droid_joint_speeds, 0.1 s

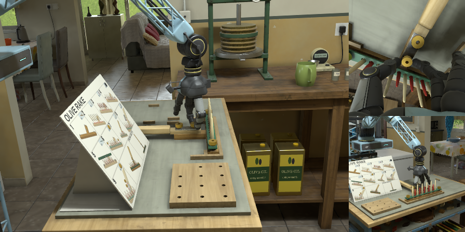R joints 14 61 27 85 -35 43 -85, 820 48 76, 0 0 -100, -39 92 0, 26, tips 0 -26 175, 30 114 166, 0 23 178, -30 116 164. Torso joints 676. Base. Camera 836 -1228 565, -7 94 -34, 100 5 -5

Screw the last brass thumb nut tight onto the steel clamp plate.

[0.16, 0.08, 0.28, 0.01, -0.35, 0.11, -1.26, 0.84, 0.000, 0.000, 0.000, 0.000, -0.011, 0.008, 0.000, -0.030, -0.003, 0.000, -0.015, 0.012, 0.000, 0.000, 0.000, 0.00]
